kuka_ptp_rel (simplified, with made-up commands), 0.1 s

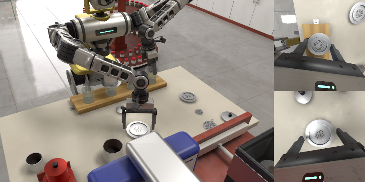R joints 101 10 -117 69 -83 70 -92, 559 -67 30, 18 -11 -98, -50 -87 0, 110. L joints 137 35 -128 138 -72 71 -19, 289 173 108, 5 21 -98, 97 -26 0, 74. Torso joints 322. Base. Camera 1175 -475 737, -69 44 -58, 51 86 4

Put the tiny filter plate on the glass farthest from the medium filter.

R: PTP_REL {A1 -0.33, A2 -0.13, A3 -0.09, A4 -0.36, A5 -0.11, A6 -0.19, A7 -0.12}
L: PTP_REL {A1 -1.43, A2 0.84, A3 0.90, A4 -0.05, A5 -1.01, A6 1.07, A7 0.36}
L: GRIP(64.0)
SET_torso({t1 -1.0})
